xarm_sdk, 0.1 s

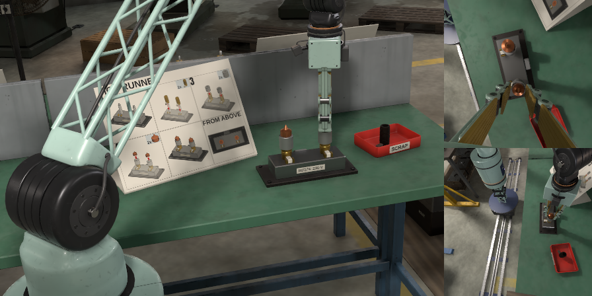R 584 -675 999, 0 0 -100, 93 -38 0, 39. Camera -969 -83 1691, 89 -17 -42, -22 -97 -7
arm.set_servo_cartesian([584.4, -675.5, 998.6, 179.9, 0.1, 67.9])
arm.set_gripper_position(187)

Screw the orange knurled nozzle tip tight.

arm.set_servo_cartesian([584.3, -675.5, 998.6, 179.9, 0.1, 87.9])
